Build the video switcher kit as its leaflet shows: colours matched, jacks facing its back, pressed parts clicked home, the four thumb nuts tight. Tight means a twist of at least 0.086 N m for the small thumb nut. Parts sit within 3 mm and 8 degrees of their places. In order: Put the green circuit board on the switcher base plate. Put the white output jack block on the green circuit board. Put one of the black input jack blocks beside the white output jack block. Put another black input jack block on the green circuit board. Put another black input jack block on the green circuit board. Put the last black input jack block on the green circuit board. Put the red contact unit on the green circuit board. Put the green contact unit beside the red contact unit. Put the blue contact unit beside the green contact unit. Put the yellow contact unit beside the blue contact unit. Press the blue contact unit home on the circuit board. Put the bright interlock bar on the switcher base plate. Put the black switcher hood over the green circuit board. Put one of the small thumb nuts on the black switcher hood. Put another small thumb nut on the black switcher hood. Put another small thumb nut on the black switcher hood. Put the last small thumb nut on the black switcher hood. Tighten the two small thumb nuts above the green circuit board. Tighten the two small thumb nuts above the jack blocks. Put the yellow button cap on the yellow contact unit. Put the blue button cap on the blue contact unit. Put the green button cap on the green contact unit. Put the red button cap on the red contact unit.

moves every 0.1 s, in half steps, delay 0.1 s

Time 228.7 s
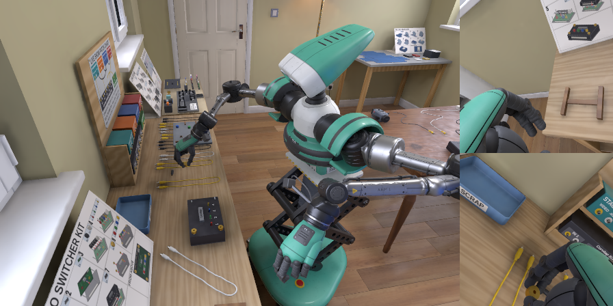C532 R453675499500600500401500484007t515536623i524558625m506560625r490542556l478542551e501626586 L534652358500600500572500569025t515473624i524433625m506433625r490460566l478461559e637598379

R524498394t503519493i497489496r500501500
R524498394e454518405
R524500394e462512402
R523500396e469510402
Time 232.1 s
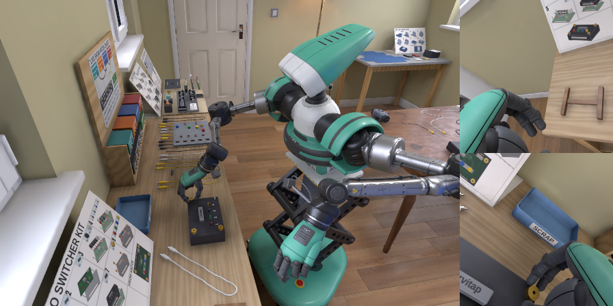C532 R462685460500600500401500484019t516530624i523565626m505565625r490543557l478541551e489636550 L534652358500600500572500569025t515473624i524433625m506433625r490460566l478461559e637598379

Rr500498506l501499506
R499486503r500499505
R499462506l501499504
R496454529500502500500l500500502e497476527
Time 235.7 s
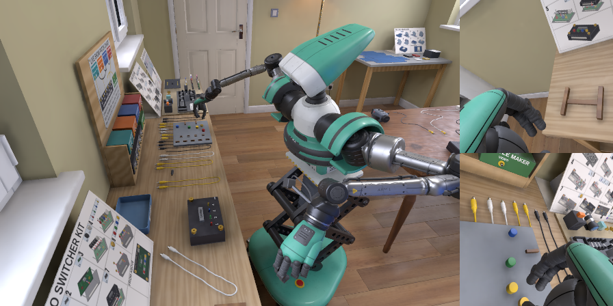C532 R460680635500600499416501555020t515529624i523565626m506565625r490540566l479539559e558599614 L534652358500600500572500569025t515473624i524433625m506433625r490460566l478461559e637598379

R502552513502502499500
R499538503
hold
R502502499
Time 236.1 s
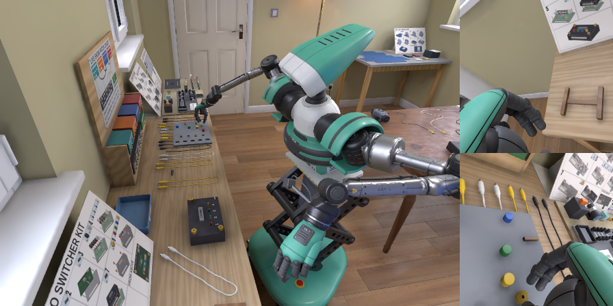C532 R460689638501600500417501556020t515529624i523565626m506565625r490540566l479539559e554601614 L534652358500600500572500569025t515473624i524433625m506433625r490460566l478461559e637598379

hold
hold
R500512500e501510502
R499524498499500503500
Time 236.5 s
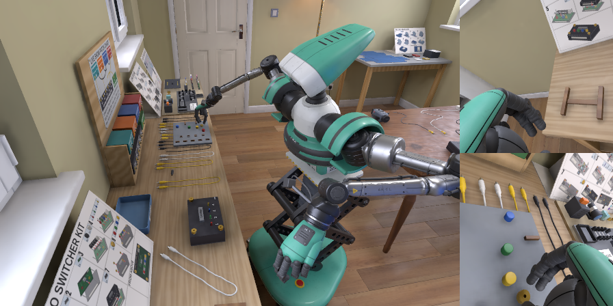C532 R460689638501600500417501556020t515529624i523565626m506565625r490540566l479539559e555602614 L534652358500600500572500569025t515473624i524433625m506433625r490460566l478461559e637598379

R499526498
R502522499
R502512499
hold
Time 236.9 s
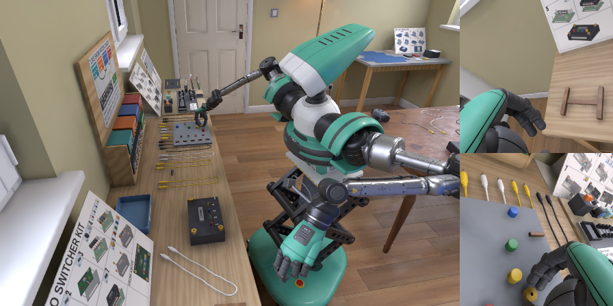C532 R460695638500600500417500556020t515529624i523565626m506565625r490540566l479539559e553603614 L534652358500600500572500569025t515473624i524433625m506433625r490460566l478461559e637598379

hold
Rt500502501i500496500m500497500
Rt500504501i500494500m500495500
Rt500504500i500494500m500495500
Rt500506500i500494500m500495500
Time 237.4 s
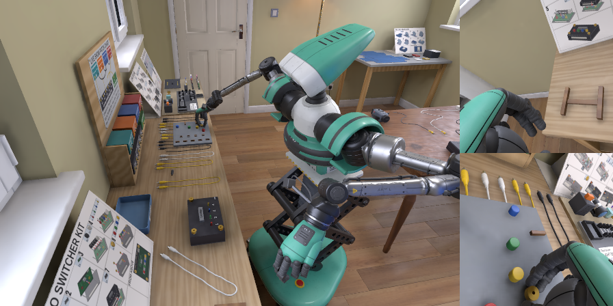C532 R460695638500600500417500556014t515531625i523561626m506561626r490540566l479539559e553603614 L534652358500600500572500569025t515473624i524433625m506433625r490460566l478461559e637598379

Rt499502500i500493500m500494500
Rt500506498i500497499m500498499
Rt501515495i499494497m500495497r500501498l500500498
Rt503525490i498492495m499492494r500500497
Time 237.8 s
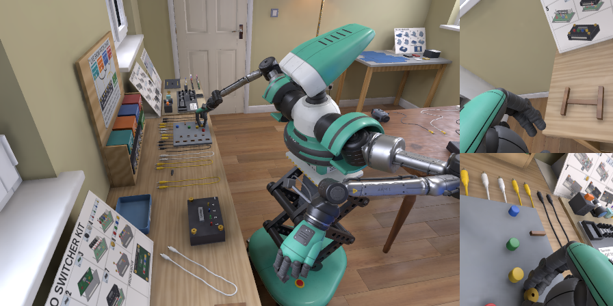C532 R460695638500600500417500556010t515533625i524557626m506559626r490540565l479539559e553603614 L534652358500600500572500569025t515473624i524433625m506433625r490460566l478461559e637598379

R500498500i498490495m499489494l501500497
R500486500i497489496r500500497
R500474500i497487495r500500497l501501498
R500464500l501501498
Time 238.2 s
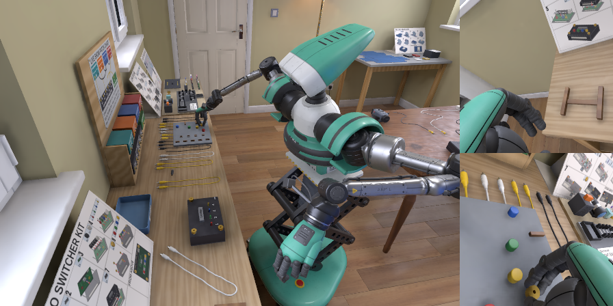C532 R460692638499600500417500556007t515536624i524558626m506558624r490540561l479540556e554602614 L534652358500600500572500569025t515473624i524433625m506433625r490460566l478461559e637598379

R500464500t502514496i498490497m500493498r500500497l500500498
R501476502l500500498
R500492500t503514495r500501497l500500498
Rt503515495m500493497l500501498
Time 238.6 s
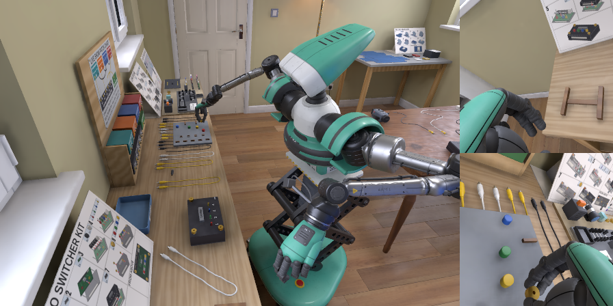C532 R460687638499600500417500556008t515535624i524558626m506558625r490540559l479540553e556601614 L534652358500600500572500569025t515473624i524433625m506433625r490460566l478461559e637598379

hold
R500496500i498490496r499501499l500501499
R501474497
R500450493
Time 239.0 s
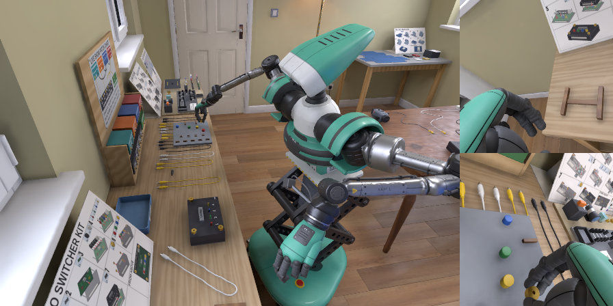C532 R460685637500600500417500556008t515535624i524557626m506558625r490542557l478541552e557600614 L534652358500600500572500569025t515473624i524433625m506433625r490460566l478461559e637598379

R490442468500496500500r500501499l500501499
R481448438500492500500
R474468413500490500500t503516494i497490496m500492496r500501499
R471488401500488500500t503519493i497489496m500491496
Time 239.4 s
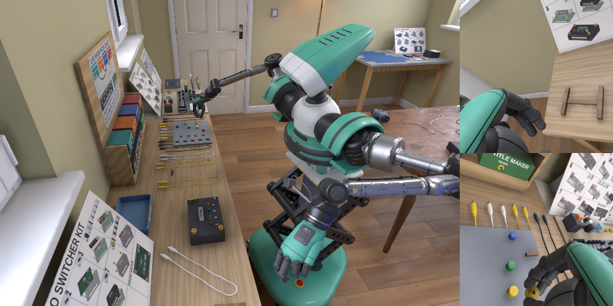C532 R457675626499600500415499552007t515535624i524557626m506558625r490542556l478542551e558598614 L534652358500600500572500569025t515473624i524433625m506433625r490460566l478461559e637598379

R466500395499488498500t504520493i497488496e472516502
R466500395499488498500t504522492i497487495m500490496e465522502
R468500393500486500500e462524502
R468498393500486500500
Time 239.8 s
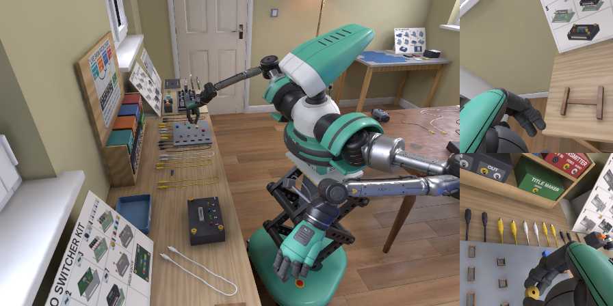C532 R450675604500600500410500544007t516535624i524558626m506558625r490543556l478542551e551602614 L534652358500600500572500569025t515473624i524433625m506433625r490460566l478461559e637598379

R470500394500488500500
R472502393500488500500t502515495i498490496m499494497r500501500
R474500392498486501500t502516494i498489495m499493496
R478498391498486501500t502515495i498490496m500494497
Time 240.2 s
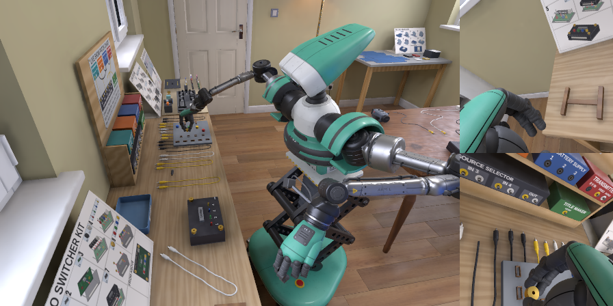C532 R444675581500600500406500535008t516535624i524558626m506558625r490543556l478542551e540607613 L534652358500600500572500569025t515473624i524433625m506433625r490460566l478461559e637598379

R487500393500486500500m500494497
R493500391500486500500
R499500389500488500500
R505498387500488500500
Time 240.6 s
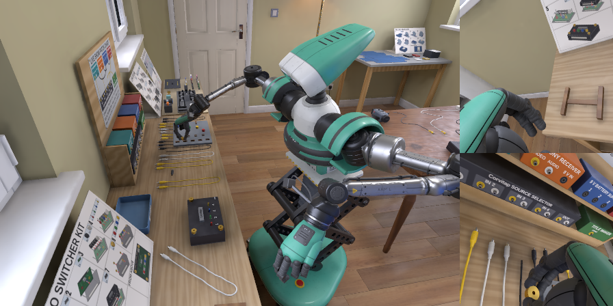C532 R442675558500600500403500526008t516535624i524558625m506558625r490543556l478542551e528613609 L534652358500600500572500569025t515473624i524433625m506433625r490460566l478461559e637598379

R511500390499486498500t503517494i498489496
R518498393500486500500t503518494m500493497
R525500395500486500500
R531500394500486500500i497489496
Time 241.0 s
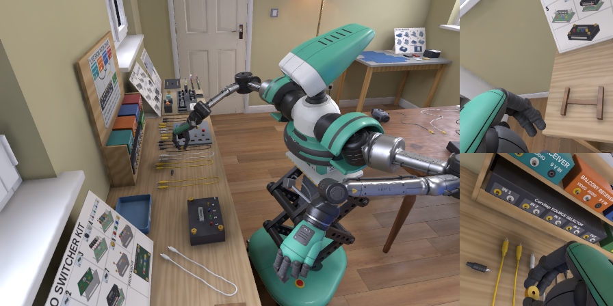C532 R444675538500600500402500517007t516535624i525557625m506558625r490543556l478542551e520618604 L534652358500600500572500569025t515473624i524433625m506433625r490460566l478461559e637598379

R538500396499486498500t503519493i497488495e450522459
R543498397500486500500
R548498401500486500500t503521492i497487495m500491496
R552500403498488501500t503522492i496487495
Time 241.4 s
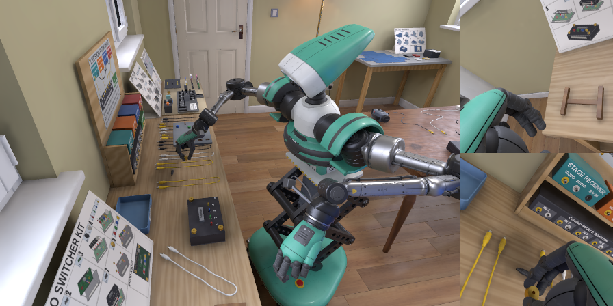C532 R454675513500600500400500506007t516535624i525557625m506558625r490543556l478542551e507625593 L534652358500600500572500569025t515473624i524433625m506433625r490460566l478461559e637598379

R557500407499488498500
R560500407499488498500
R560500407500486500500e458522429
R559500406500486500500e459518424
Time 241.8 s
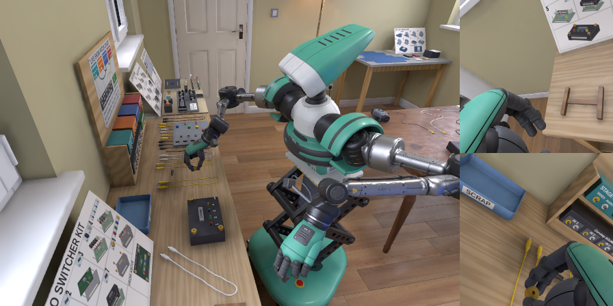C532 R465676495500600500400500498007t516535624i524558626m507558625r490543556l478542551e500629583 L534652358500600500572500569025t515473624i524433625m506433625r490460566l478461559e637598379

R559498406500488500500e464520416
R560500407499488498500e469522410
R560500410499488498500e475520411
R552504418500488500500e481518416
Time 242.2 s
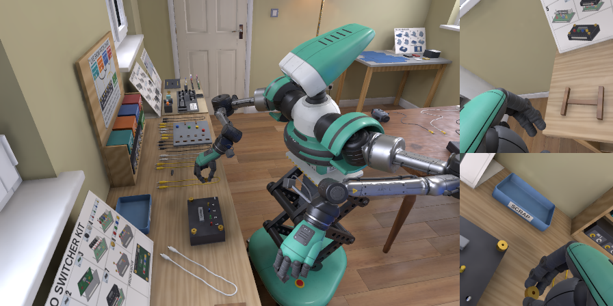C532 R479676473501600500401501488007t516535624i524558626m507558625r490543556l478542551e491635561 L534652358500600500572500569025t515473624i524433625m506433625r490460566l478461559e637598379

R536516443500492500500t502515495i498489496m499494498e491516441
R519530472e500516471
R508524490
Rm500494497
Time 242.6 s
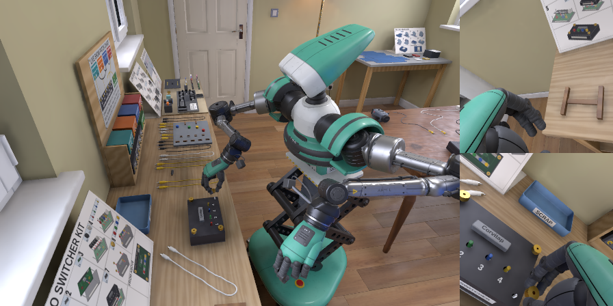C532 R484680465501600500401501484008t516535624i524558626m506558625r490543556l478542551e490638553 L534652358500600500572500569025t515473624i524433625m506433625r490460566l478461559e637598379

hold
hold
R504510495498498501500
R506520488
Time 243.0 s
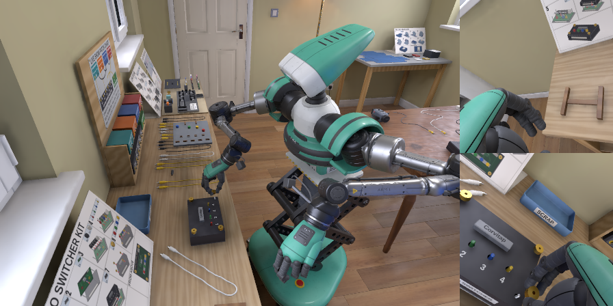C532 R484681465500600500401500484008t516535624i524558626m506558625r490543556l478542551e490638553 L534652358500600500572500569025t515473624i524433625m506433625r490460566l478461559e637598379

R505518489
R501510497
R498506501
R497506502
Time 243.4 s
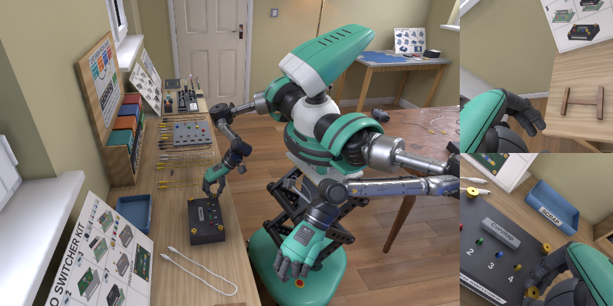C532 R484684463500600499401500484008t516535624i524558626m506558625r490543556l478542551e491640552 L534652358500600500572500569025t515473624i524433625m506433625r490460566l478461559e637598379

R498508501
R498510501
Rt503519493i497488495m500493497
Rt503520492i497488495
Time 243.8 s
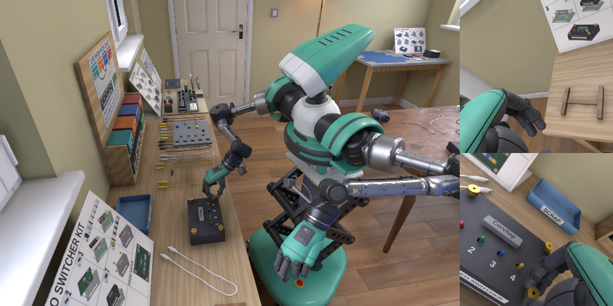C532 R484685463500600499401500483008t516534624i523557625m506557625r490543556l478542551e491640552 L534652358500600500572500569025t515473624i524433625m506433625r490460566l478461559e637598379

Rt503523491i497487495m500493497
hold
R499502503t502518494i498490496m500495498 Lt500499500i500502500m500501500
Rt501506498i500496499m500498499 Lt501496499m500502499
Rt500499500i500501500m500501500 Lt500499500m500501500
Rt500499500i500501500m500501500
Rt500498500i499502500m500502500
Rt500498500i499502500m500503500
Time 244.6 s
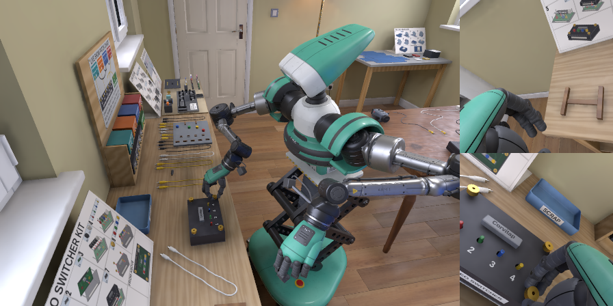C532 R484685463500600499401500484011t516532625i524559626m506558625r490543556l478542551e491640552 L534652358500600500572500569021t515471624i524435625m506434625r490460566l478461559e637598379

Rt500495499i500505499m500506500r500499501l500499501
Ri500506499r500500503
R500500500501500502500t500498500m500504501r500499505l500499504
Ri500502501r500497505l501497505
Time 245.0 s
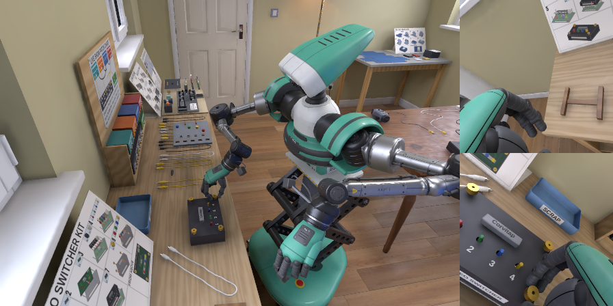C532 R484686464500600499401500484020t516528624i523564625m506563625r490543557l478541552e491640552 L534652358500600500572500569022t515472624i524435625m506434625r490460566l478461559e637598379

Rr500498506l501498506
Rt499501500i501499500
R500494500r500500502l500500503 L497500502
R500476500r500500502 L478506510500498500500
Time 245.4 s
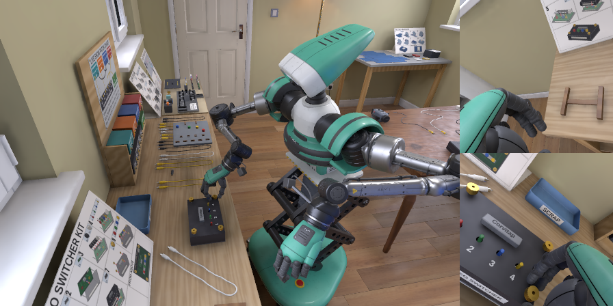C532 R484686464499600500401499484022t515528624i524565625m506565625r490541564l479539558e491640552 L534652358500600500572500569022t515472624i524435625m506434625r490460566l478461559e637598378

R501458502500498500500 L457514522500496500500
R500468500500486500500 L436520534500494500500
R500488500500472500500e498482526 L426524544500492500500
R500498500500464500500e501482533 L421528555500490500500
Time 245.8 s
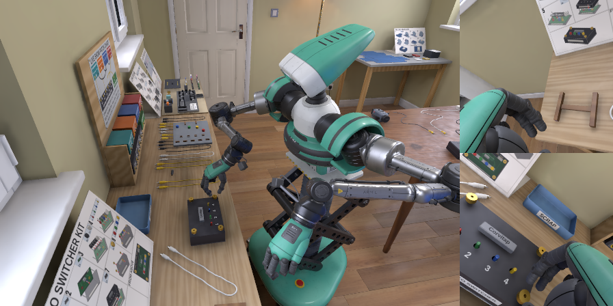C532 R484680464499600500402499480021t515529624i524565625m506565625r490540566l478539559e490638552 L526654362500600500570500571022t515472624i524435625m506434625r490460566l478461559e629603373

R500498500500462500500 L421530562500490500500
R500500500500464500500 L427530570498490501500
R501500502500464500500 L433532575498490501500
R501500502500464500500 L438532579501490502500e395562507
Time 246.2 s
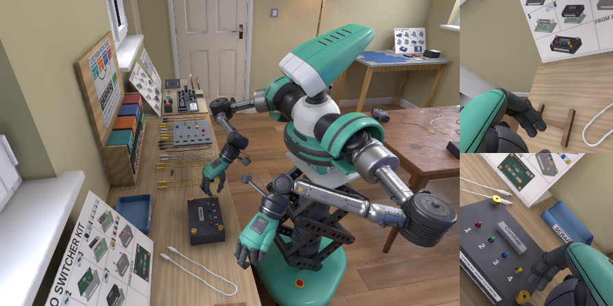C532 R484680463499600500412500452021t515529624i524565625m506565625r490540566l478539559e491635561 L508662376500600500564500577022t515472624i524435625m506434625r490460566l478461559e601625366

R500500500498464501500 L444532585501490502500
R500500500499462498500 L452530589500490500500
R501500502499462498500 L460532593500490500500
R498500501500464500500 L467532596500490500500
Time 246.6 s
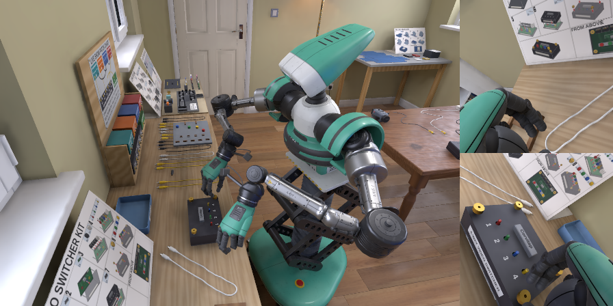C532 R484680463500600500429500430021t515529624i524565625m506565625r490540566l478539559e492633567 L496669395500600500558500581022t515472624i524435625m506434625r490460566l478461559e580636371

R500500500498464501500 L474532596500490500500e419536541
R500500500498464501500 L482528590500492500500
R501500502500466500500e503484515 L489524583500492500500
R501500502500472500500 L495520569500494500500
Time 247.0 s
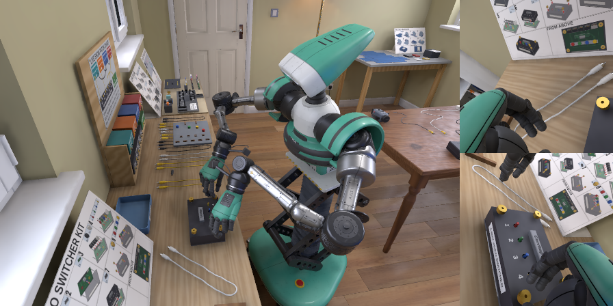C532 R484680463499600500450499413021t515529624i524565625m506565625r490540566l478539559e493631571 L491675414500600500553500585022t515472624i524435625m506434625r490460566l478461559e565643380

R500500500500476500500 L496514554500496500500
R500502500500478500500 L500508532
R500500500500480500500
R500500500500488500500
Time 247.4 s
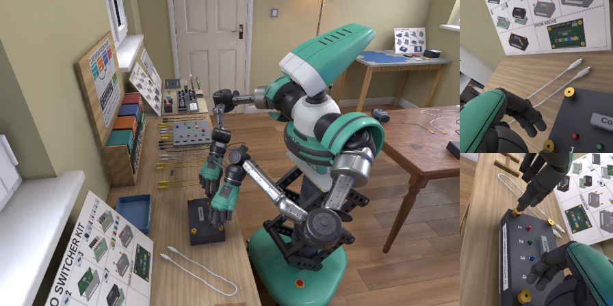C532 R484680464499600500466500406021t515529624i524565625m506565625r490540566l478539559e494629572 L491678424500600500550500586022t515472624i524435625m506434625r490460566l478461559e560646384

hold
L500500500
hold
Rt500503500i500498500m500497500 L500502500t500498500i500502500m500503500
R500498500500494500500t500505500i500496500m500495500 L503510498t500495500i500504500m500505500
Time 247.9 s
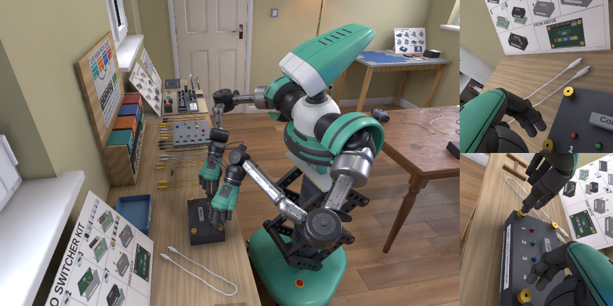C532 R484680464499600500469500405020t515529624i524565625m506564626r490540566l478539559e494629572 L491678424500600500551500586021t515471624i524435625m506435625r490460566l478461559e560646384

R500498500500486500500m500495500 L505518494i500505500m500505500
R499498498500478500500t500504500i500496500m500495500 L505514494t500496500i500505500m500505500
R499498498500474500500t500504500i500496500m500496500 Lt500496500i500505500m500505500
R499498498500472500500i500496500 L500500500t500499500i500501500m500501500
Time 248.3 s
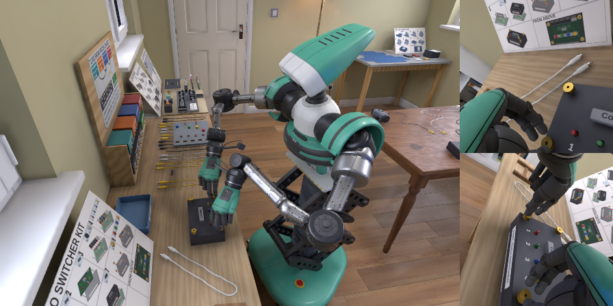C532 R484680463500600500483500401009t515535624i524560625m506558626r490540566l478539559e493629572 L491680423500600500551500586010t515466624i524441625m506441625r490460566l478461559e562647384

R499500498499474498500t501506498i499497499m500496498 Lt501491498i499504499m500504499r500500499l501500499
R499500498501480497500t500501500i500498500m500499500 Lt500498500i500501500m500501500r500500501l501500500
R500500500502478499500t500505499i499498500m500497499 Lt500495498i499503499m500503499r501500500
R500498500501452502500t501510497i499495499m500495498r500500497l501501498 Lt501490496i499506498m499506497r500500498l500499498
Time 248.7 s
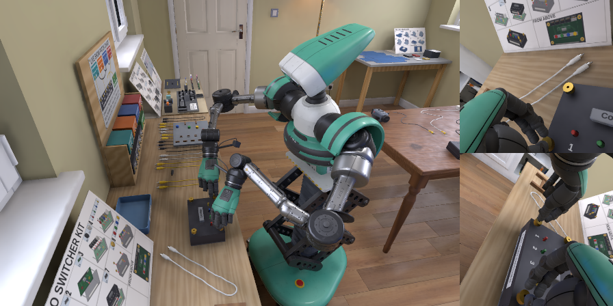C532 R484680463501600500498500400003t515538624i524557625m506556625r490540566l478539559e493629571 L491681423500600500551500586003t516461624i524444625m506444625r490460566l479461559e562647384

R498500501501424502500t500499500i500500501m500501500r500500501l501500500 Lt500502501i500500501m500499501r500500501l500500501
R498500501500404500500t500495501i501501500r500500501 Li501498501m500498501r500500501l500500501
R500500500500394500500t499494502
R501500497500390500500i500501500e477504411
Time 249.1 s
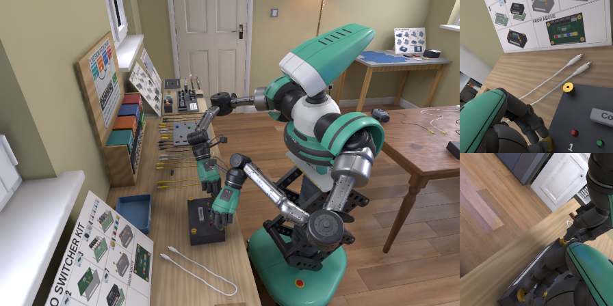C532 R484680463500600500561500421003t515538624i524556625m506556625r490540566l479539559e490631560 L491681423500600500551500586003t515462624i524444625m506444625r490460566l479461560e562647384

R501500497500388500500
R500500500501388502500
R500498500501390502500e494484397
R500500500503422501500
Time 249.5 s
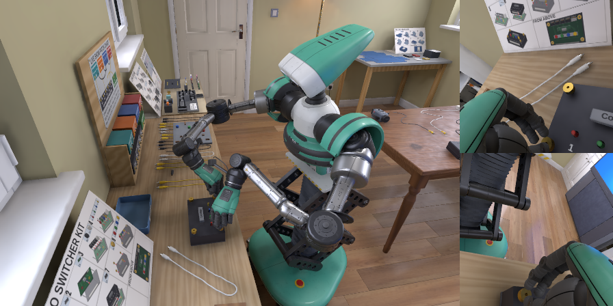C532 R484680463501600499599499489004t515537624i524557625m506556625r490540566l479539559e487630539 L491680423500600500551500586004t515463625i524444625m506444625r490460566l479461560e562647384

R500498500503464501500
hold
hold
hold
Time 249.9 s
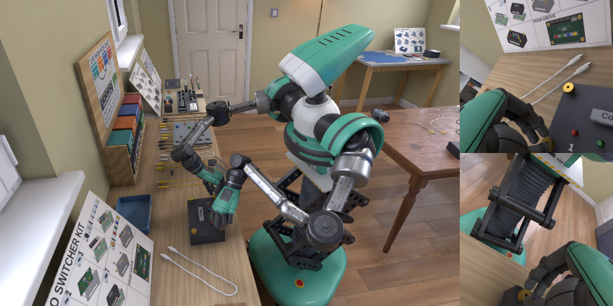C532 R484680463501600500600499505004t515537624i524557625m506556625r490540566l479539559e487629535 L491680423500600500551500586004t515463625i524444625m506444625r490460566l479461560e562647384

hold
R500514500501516502500 L503514501500516500500
R501526502500538500500 L503528501500538500500
R501522504500570500500 L503522501500570500500e560476456
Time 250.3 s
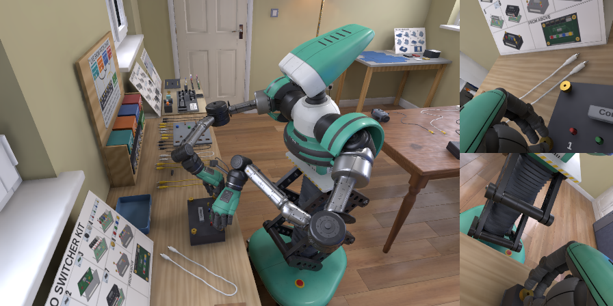C532 R484682463501600500600499492004t515537624i524557625m506555624r490540566l479539559e487631538 L491683423500600500561500579004t515463625i524444625m506445624r490460566l479461560e565646381

R499512503500598500500 L504514502500598500500m500498502e579458445
R498510504500612500500m501503503 L503512501499612498500t499500500e587454447
R498510504499614498500m501504503 L503512501499614498500m501495504e580456457
R499510503499608498500m501504504 L503512501501608497500t498500500e562460470
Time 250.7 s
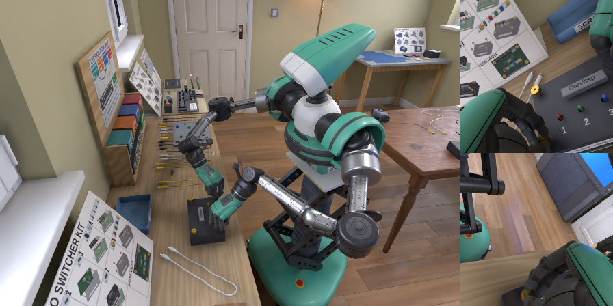C532 R484682463500600500567500426003t515537624i524556625m506554623r490540566l479539559e489632558 L492683423500600499599500516002t517463624i524443625m506447623r490460566l479461560e581637371

R499510503501602497500m501505504 L503512501502604499500t497500500m501493505e540462480
R501510502501598497500 L502512499502598499500t497501500m501492505e518470487
R502510503501594497500m500506504 L501512497502594499500m501491505
R502512503501592497500t501501500m500507504e513510525 L499512498502592499500t498501500i499501500m501490506
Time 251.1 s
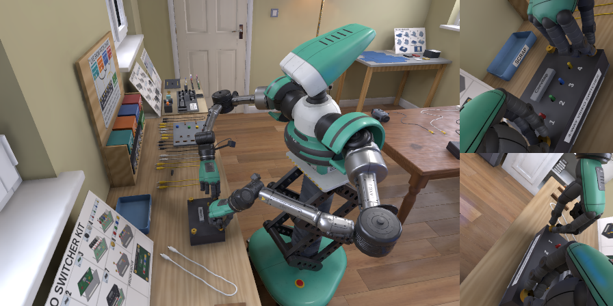C532 R484682463500600500502500400004t515537625i524557625m506554624r490540566l479539559e493629570 L492683422500600499585500447003t515463624i524443625m506448623r490460566l479461560e585631368

R504512502501592497500 L499512498502592499500m501489506
R503512501501596497500m500507504 L499512498501594497500m501488506
R502512499501602497500m500507504 L497512499499602498500m501487507
R502512499502610499500m501508505e487536436 L497512499499610498500m501486507
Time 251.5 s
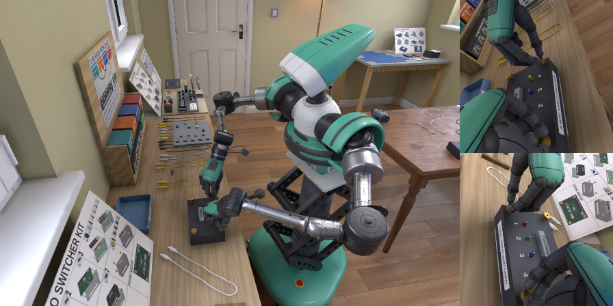C532 R484682463500600500445500416003t515537625i524557625m506555624r490540566l479539559e494632571 L492683422499600499541500409003t514464624i523443626m506448623r490460566l479461560e579632370

R502512499502614499500e486538413 L497512499501614497500t500499500m501485507
R501512497501616497500e490542398 L498514501499616496500t501499500m501484507e401496554
R499514498502616496500t499500500e499544389 L497514502498616497500m501483507e403486557
R502514499502612496500m500508504e497520390 L498514504498614497500m502482508e413486560
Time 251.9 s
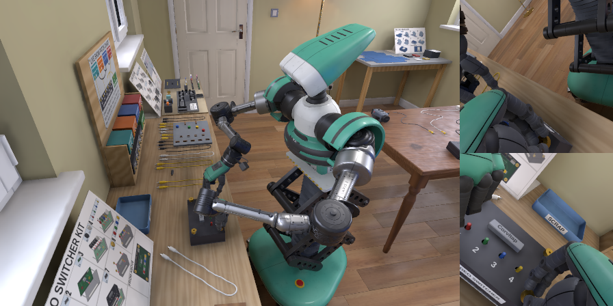C532 R484682463500600499400500493003t515537625i524557625m506555625r490540566l479539559e491641549 L491683422499600500452499412003t514463625i523444626m506448623r490460566l479461560e556632381

R502514499503578498500e494494424 L499512503498578497500t501500500m502481508
Rm500508504e496490466 L499512503498534497500i501500500m502480508
Lt502499500m501479508
R503514501501500497500 Lt501500500m501479508
